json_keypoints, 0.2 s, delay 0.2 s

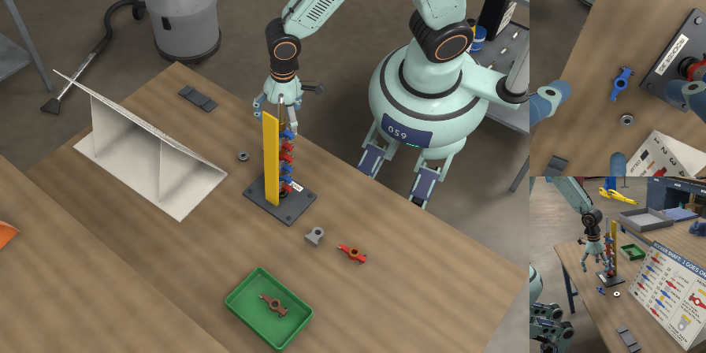R 270 -260 156, 0 1 -100, 99 -13 0, 97, tips 0 -57 147, 49 28 147, -49 29 147. Base. Camera 1076 217 1171, -49 -33 -80, -53 85 -2
{"arm": {"points": [270.5, -260.9, 276.2, 212.2, -252.6, 156.4, 328.4, -267.6, 156.1], "thumb": [0.0, -56.6, 146.7], "index": [49.0, 28.2, 146.7], "middle": [-49.0, 28.6, 146.7]}, "base": [0.0, 0.0, 0.000]}

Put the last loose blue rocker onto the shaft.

{"arm": {"points": [256.9, -274.9, 190.0, 198.8, -267.2, 70.0, 315.0, -282.2, 70.0], "thumb": [0.0, -56.5, 146.4], "index": [49.0, 28.7, 146.6], "middle": [-50.0, 29.1, 146.5]}, "base": [-0.2, 0.1, 0.000]}
